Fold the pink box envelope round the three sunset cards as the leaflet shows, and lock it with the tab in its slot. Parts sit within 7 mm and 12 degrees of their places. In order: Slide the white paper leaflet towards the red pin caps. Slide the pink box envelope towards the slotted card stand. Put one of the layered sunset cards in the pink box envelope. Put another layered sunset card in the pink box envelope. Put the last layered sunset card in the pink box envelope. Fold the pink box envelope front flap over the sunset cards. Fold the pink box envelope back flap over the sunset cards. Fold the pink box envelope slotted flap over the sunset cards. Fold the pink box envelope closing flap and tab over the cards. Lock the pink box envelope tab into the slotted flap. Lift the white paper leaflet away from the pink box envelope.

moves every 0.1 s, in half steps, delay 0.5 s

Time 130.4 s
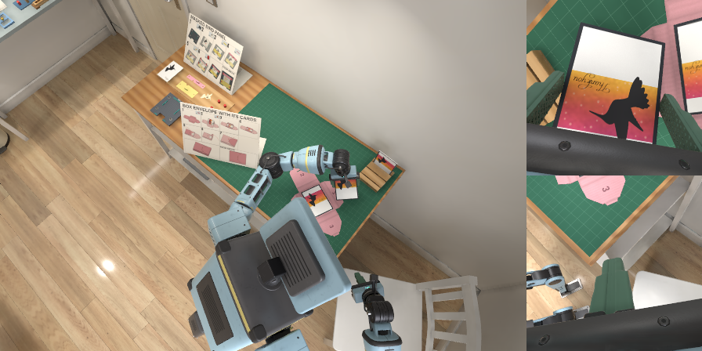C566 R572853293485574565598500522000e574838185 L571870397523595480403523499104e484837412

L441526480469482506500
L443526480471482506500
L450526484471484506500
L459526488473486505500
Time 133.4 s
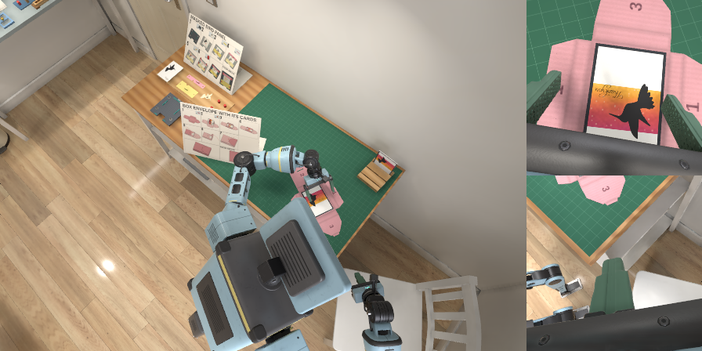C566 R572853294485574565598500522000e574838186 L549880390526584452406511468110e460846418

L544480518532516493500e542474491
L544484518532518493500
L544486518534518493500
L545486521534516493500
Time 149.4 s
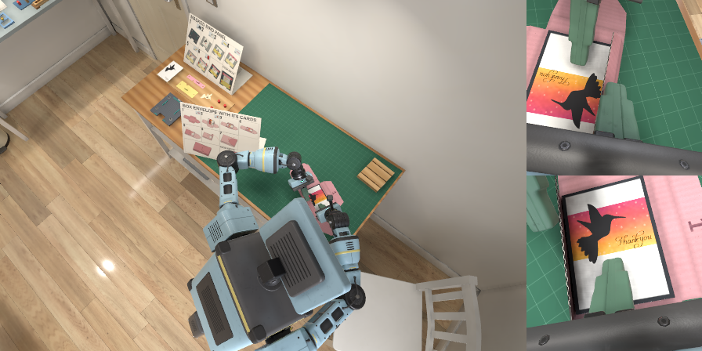C566 R544892381474578557591500542000e563852272 L531883385529571436409500458000e437845419

hold
L510506507
L519510511
L524512511
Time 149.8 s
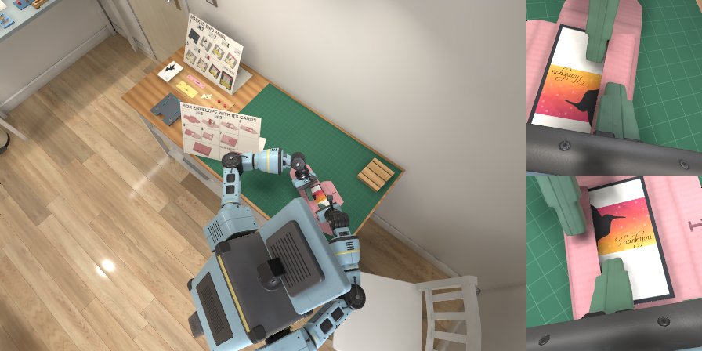C566 R544892381474578557591499542000e563852272 L534887386529571436409500459000e440848418

L520512509
L514512508
L506514505
L495512497
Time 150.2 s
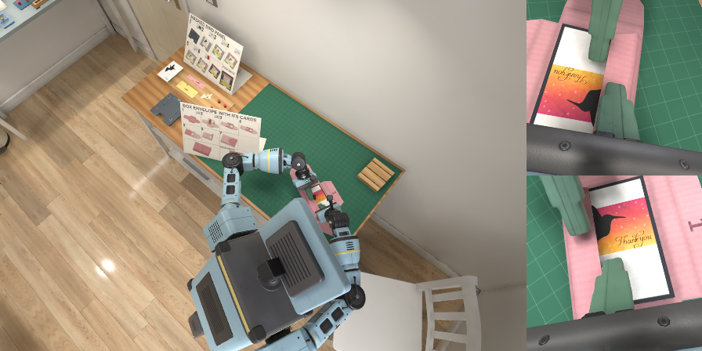C566 R544892381474578557591499542000e563852272 L535888387529571436409500458000e442849418

L484506492
L475504488
L476502489
L495482497
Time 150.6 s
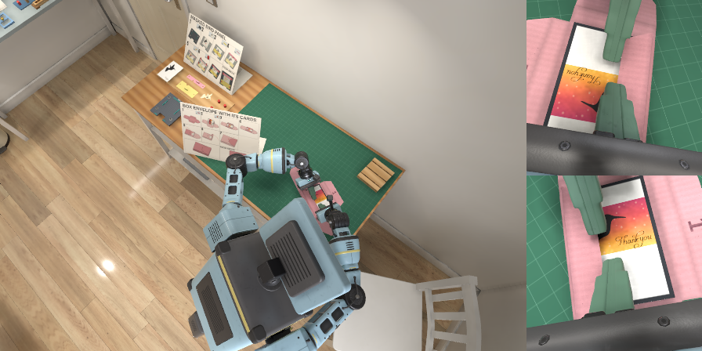C566 R544892381474578557591499542000e563852272 L538890388529571436409500458000e445851418

L516458508
L544442520
L565442530498500499500
L583462540e590504495
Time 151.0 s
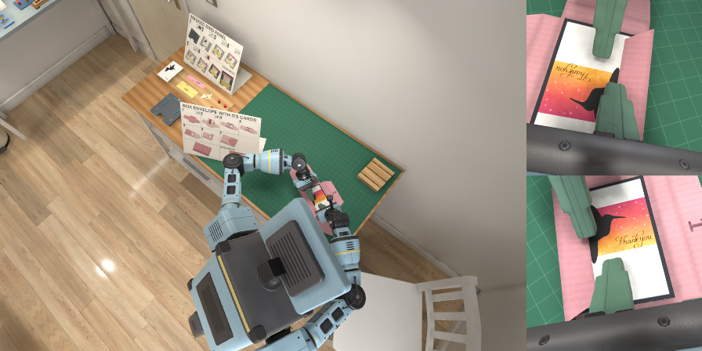C566 R544892381474578557591500542000e563852272 L534890386530571436409501458000e440849418

L594486545
L600498546
L598506545
L580532537
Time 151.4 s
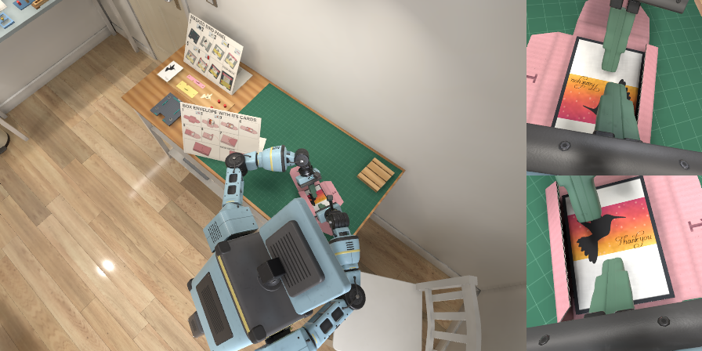C566 R544892381474578557591499542000e563852272 L542879390530571436409500458000e449849418

L557558529
L532568517
L512564508
L500552504
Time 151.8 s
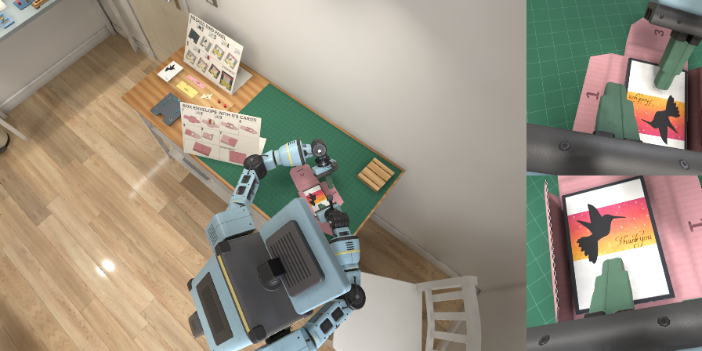C566 R544892381474578557591500542000e563852272 L563877399529570435409500459000e473849414

L498534504
L499518502
L502508501
hold
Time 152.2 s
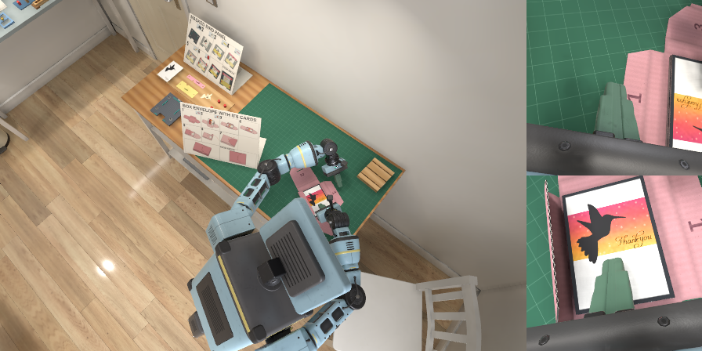C566 R544892381474578557591500542000e563852272 L571889403530570435409500459000e484852409

hold
L496504500
L491504500
L487504499
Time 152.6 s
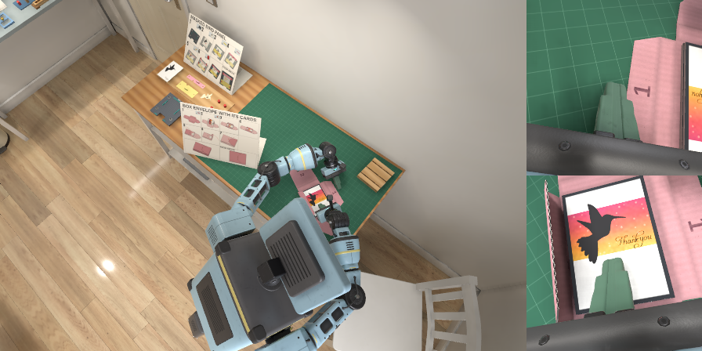C566 R544892381474578557591499542000e563852272 L571893403530570436409501458000e483854408

L488504497
L492504498
hold
L493498497
L495496497
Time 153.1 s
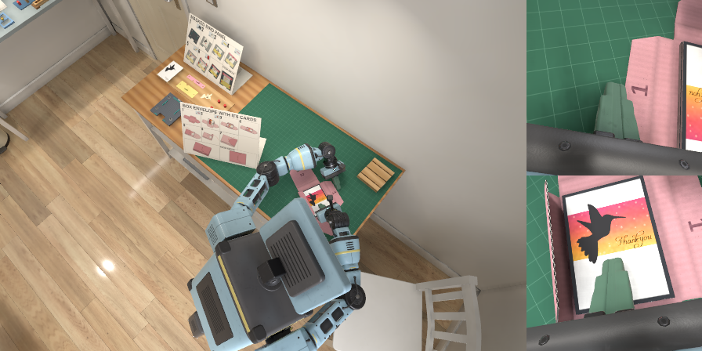C566 R544892381474577557591500542000e563852272 L569893403530570436409501458000e481854409

L500498500
L505504503
L505506503
L502508501
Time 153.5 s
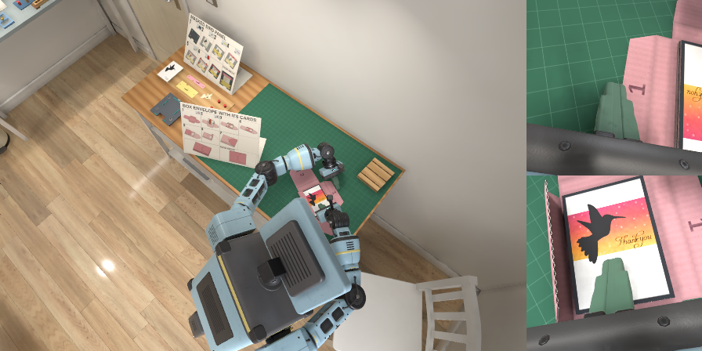C566 R544892381473577557591500542000e563852272 L569893403531571436410502457000e479854410

L496506498
L492502498
L494500499
L495496497
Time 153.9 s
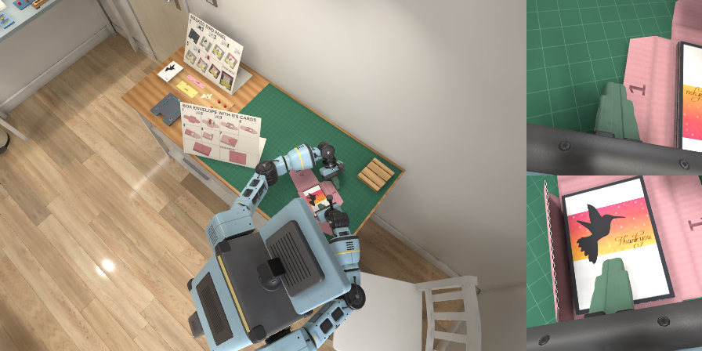C566 R544892380473578557591500542000e563852272 L569893403530571436409501458000e481854409

L495492497
L495490497
L493482497
L489474495
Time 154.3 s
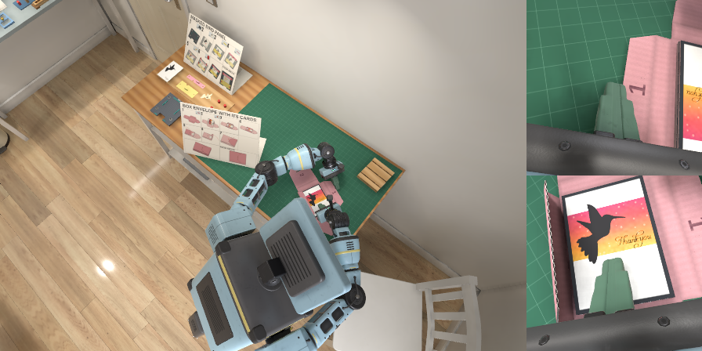C566 R544892381473578557591500542000e563852272 L569893402531571436409501458000e480854410

L485472493
L482474492
L478476490
L475480488
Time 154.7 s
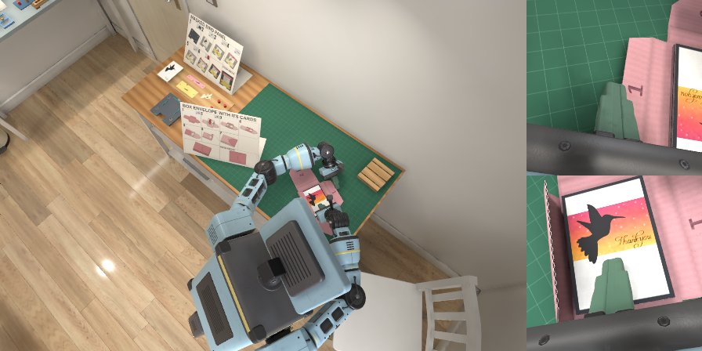C566 R544892381473578557591500542000e563852272 L568890402531571436409501458000e479853411

L469488486
L463494485
L459500483
L459504483
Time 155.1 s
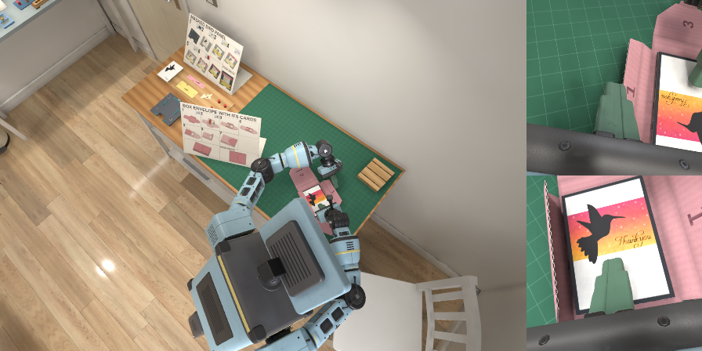C566 R544892381473578557591500542000e563852272 L564883400531571436409501458000e474852413

L461510484
L463518485
L470528488
L479532493
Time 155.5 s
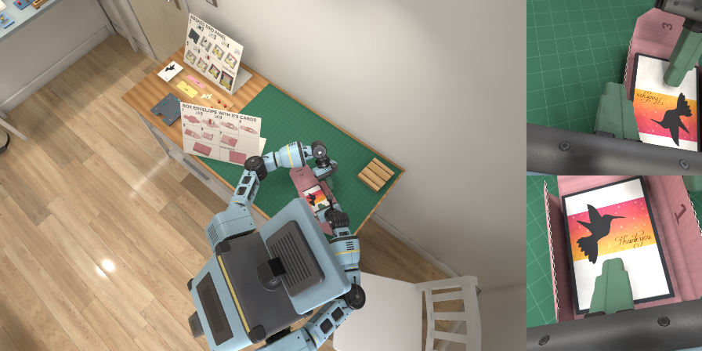C566 R544892381473577557591500542000e563852272 L556881397530571436409501458000e465852416

L490522498
hold
L499504502
hold
